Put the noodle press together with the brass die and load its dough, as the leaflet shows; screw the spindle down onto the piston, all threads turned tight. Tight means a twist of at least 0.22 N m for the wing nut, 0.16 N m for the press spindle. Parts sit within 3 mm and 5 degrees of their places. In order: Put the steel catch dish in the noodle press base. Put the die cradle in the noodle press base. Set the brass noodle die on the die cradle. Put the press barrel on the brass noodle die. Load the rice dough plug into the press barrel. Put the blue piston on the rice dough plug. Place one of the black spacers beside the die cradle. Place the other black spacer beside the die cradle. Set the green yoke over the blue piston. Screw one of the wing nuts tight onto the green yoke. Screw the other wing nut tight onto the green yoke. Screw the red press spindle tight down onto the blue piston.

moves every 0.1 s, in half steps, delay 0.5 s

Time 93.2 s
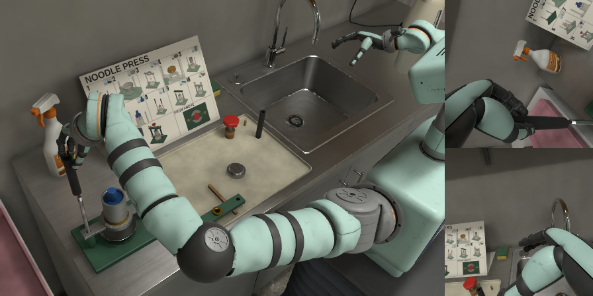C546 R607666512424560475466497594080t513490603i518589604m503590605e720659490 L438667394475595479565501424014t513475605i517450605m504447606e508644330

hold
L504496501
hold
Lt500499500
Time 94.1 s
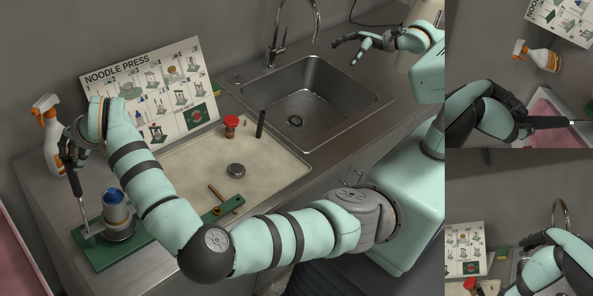C546 R607666512424560475466497594080t513490603i518589604m503590605e720659490 L439669394474594479565501424014t513475605i517450605m504447606e508644329

L504502497
hold
L502498498
hold
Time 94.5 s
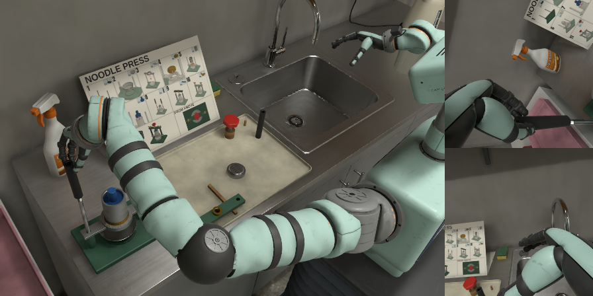C546 R607666512424560475466497594080t513490603i518589604m503590605e720659490 L439669394474594479565501424014t513475605i517450605m504447606e508644329

hold
L502492500
L502486500498500500500e499490506
L504488501496500501500
L505494503494500501500
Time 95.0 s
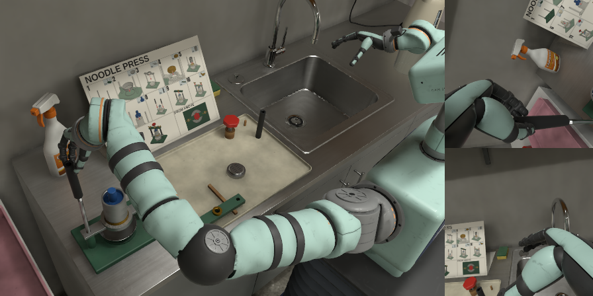C546 R607666512424560475466497594080t513490603i518589604m503590605e720659490 L439670394474594479565501424014t513475605i517450605m504447606e508644329

L505498505492500500500t500499499
L505498505492500500500
hold
L502498500
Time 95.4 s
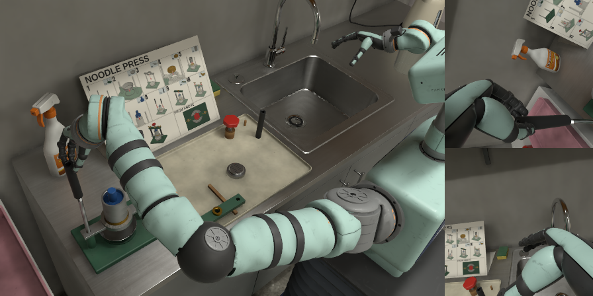C546 R607666512424560475466497594080t513490603i518589604m503590605e720659490 L439668394474594478565500424014t513475605i517450605m504447606e508643329

Lt501498500
Lt501496499i500501499m500502499
hold
L502498498
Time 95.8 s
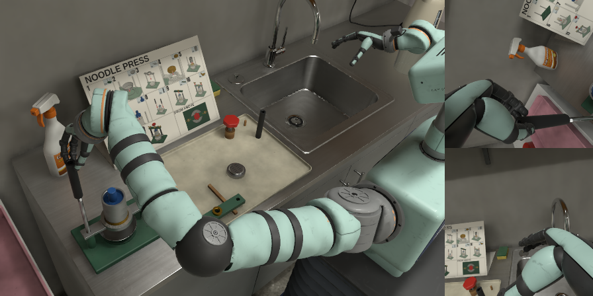C546 R607666512424560475466497594080t513490603i518589604m503590605e720659490 L439668395474593473565496424014t513475605i517450605m504447606e508643332

Lt500496499i500502500m500503499
L501500496t500493498i500504499m500504498
Lt500492498i500505499
L502498498i500504499
Lt500494499i500502500m500504499
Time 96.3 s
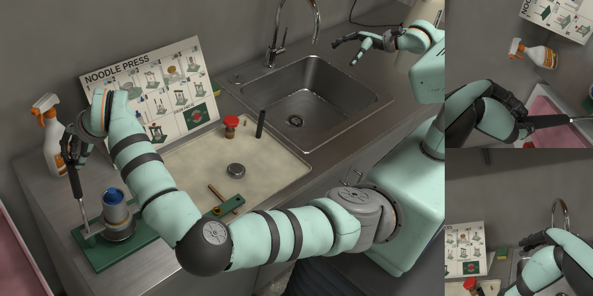C546 R607666512424560475466497594080t513490603i518589604m503590605e720659490 L439668395474593473565496424012t514474604i517451605m504447605e507643332

Li500501500m500503499
L502494500t500496499i500499500
L504488497t500498499m500503499
Lt499499499i500499500m500502499
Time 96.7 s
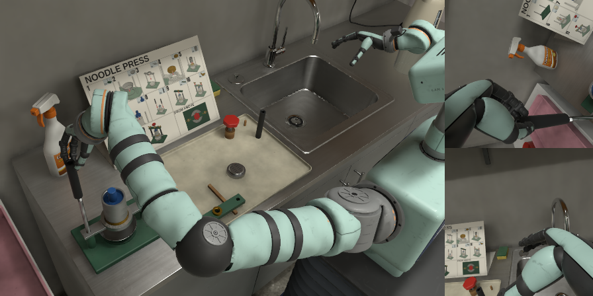C546 R607666512424560475466497594080t513490603i518589604m503590605e720659490 L439669395474593473565496424010t513473604i517453604m503448605e508643332

L505494495t499499500i500499500
Lt499499500
Lt500496500i500501500m501504499
Lt500496499m501503499
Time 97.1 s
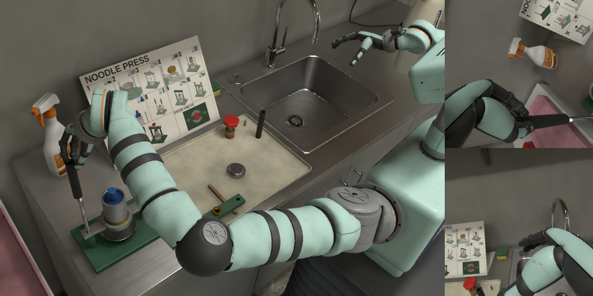C546 R607666512424560475466497594080t513490603i518589604m503590605e720659490 L439668395474593473565496424011t513473604i518452605m503447605e507643332

hold
Lt499497499
Lt499498500i500499500
Lt499499500m500502500
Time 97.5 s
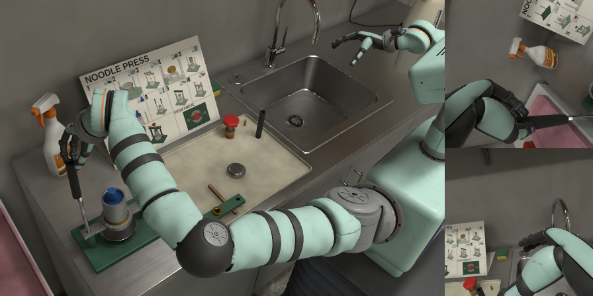C546 R607666512424560475466497594080t513490603i518589604m503590605e720659490 L440668394474593473565496424012t513474604i518451605m503447605e508643331

L504496499
hold
hold
L502496498t500499499
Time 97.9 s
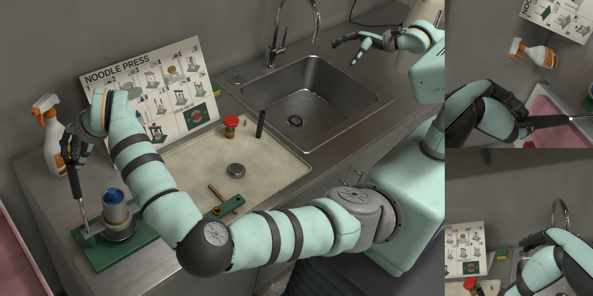C546 R607666512424560475466497594080t513490603i518589604m503590605e720659490 L439668394474593473565496424012t513474605i518452605m504447605e508643331

L499496496
L500500498
L502504500t500499500m500501499
L504506497t500498500m500502499
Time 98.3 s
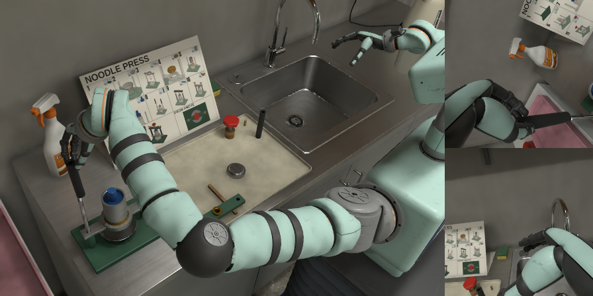C546 R607666512424560475466497594080t513490603i518589604m503590605e720659490 L440668394474593473565496424013t513474605i518451605m504447606e508643331

L504506497t500496500i500501500
L502504500t500496499
hold
Lt500498499
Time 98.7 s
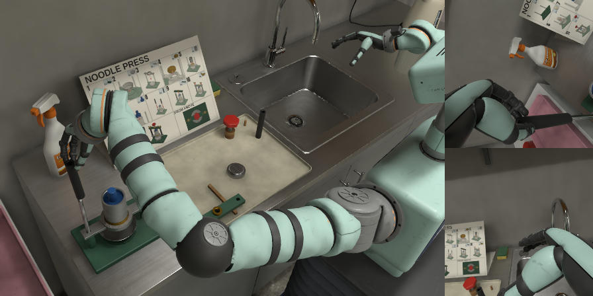C546 R607666512424560475466497594080t513490603i518589604m503590605e720659490 L439668394474593473565496424013t513475604i518451605m504448606e508643331

hold
Lt500499500i500499500
L502494498
L502490498t500498500
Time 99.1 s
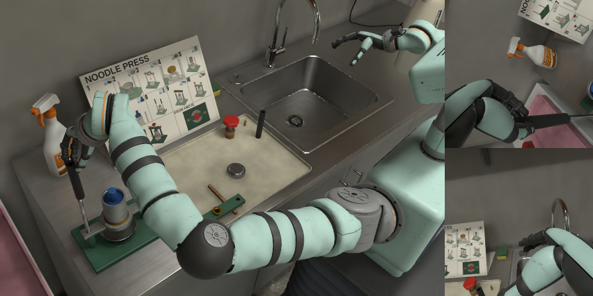C546 R607666512424560475466497594080t513490603i518589604m503590605e720659490 L440670394474593473565496424012t513474604i518451605m504448606e508643331

L502488498
L502488500
L504490499
Lt499499500m500501499
hold
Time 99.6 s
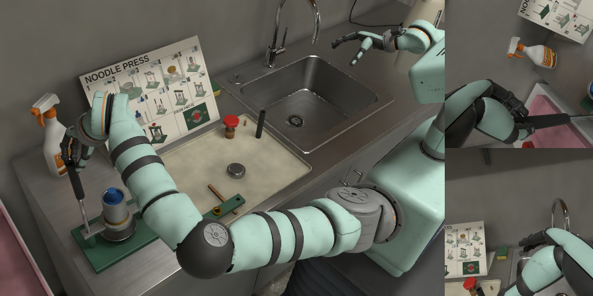C546 R607666512424560475466497594080t513490603i518589604m503590605e720659490 L439669394474593473565496424013t513475605i518451605m504448606e508643331

hold
L502498500496500503500
L503500504493500504500
L503500505491500504500
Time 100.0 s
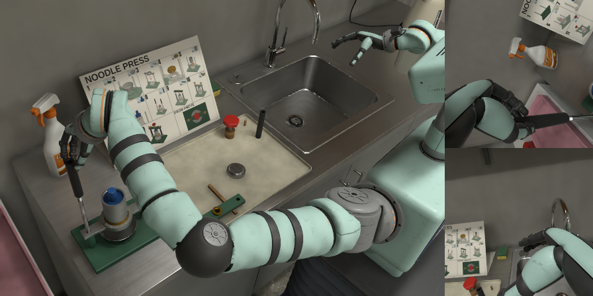C546 R607666512424560475466497594080t513490603i518589604m503590605e720659490 L439668394474593473565496424013t513475605i518450605m504448606e508643331

L503500504493500504500
L502498502496500503500
hold
L504496499
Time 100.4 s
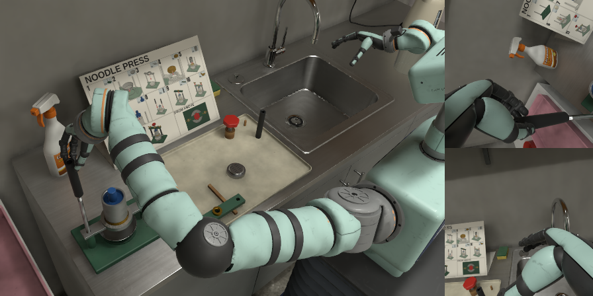C546 R607666512424560475466497594080t513490603i518589604m503590605e720659490 L439668394473592472565495424014t513475605i518450605m504447605e508643331

Lt500498499
L502496498
L501496496
L503496495
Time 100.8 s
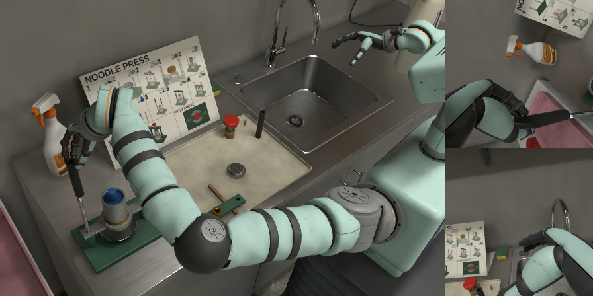C546 R607666512424560475466497594080t513490603i518589604m503590605e720659490 L439669395471590467565493424014t513475605i518450605m504447605e507643333

L503496493t500496499i500502499m500503499
L500496492t500494499i500503499
Li500503499
Lt500494498m500503499
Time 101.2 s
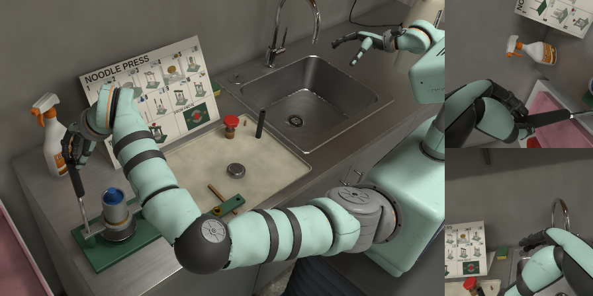C546 R607666512424560475466497594080t513490603i518589604m503590605e720659490 L439668395471590467565493424013t513475605i518450605m504447605e507643333

Lt500495499
Lt500497499i500500501m500503499
Lt500498499
L502496500i500499500m500502499
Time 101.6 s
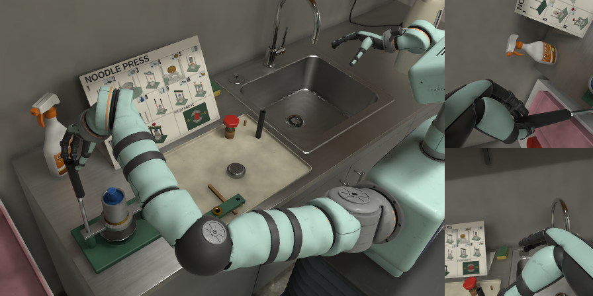C546 R607666512424560475466497594080t513490603i518589604m503590605e720659490 L439668394471590467565493424012t513474604i518451605m504447605e507643332

L502498502t499499500
L500500502i500499500
L500500502t499498500m500503499
L500500502t500496499i500501500
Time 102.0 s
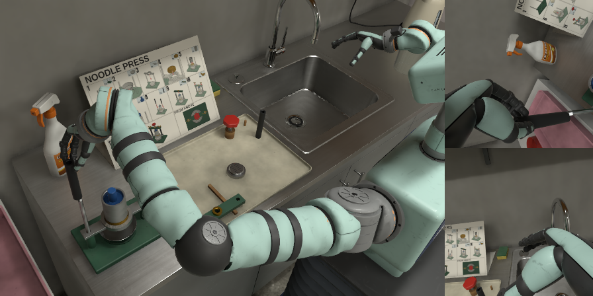C546 R607666512424560475466497594080t513490603i518589604m503590605e720659490 L439668394471590467565493424011t513473604i518452605m503447605e507643332

L500498502t500497499
L500498500i500501500
Lt499499500
Li500499500m500502500
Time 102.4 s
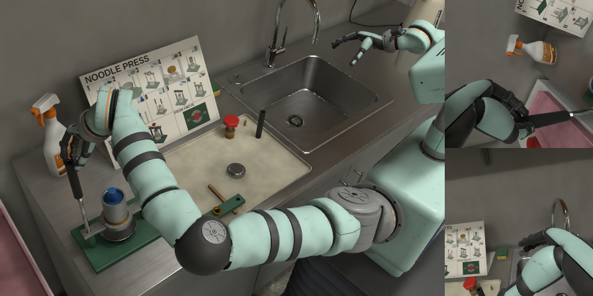C546 R607666512424560475466497594080t513490603i518589604m503590605e720659490 L439669394471590467565493424012t513474604i518452605m503447605e507643332

hold
L504496499
L506496499
L508496498
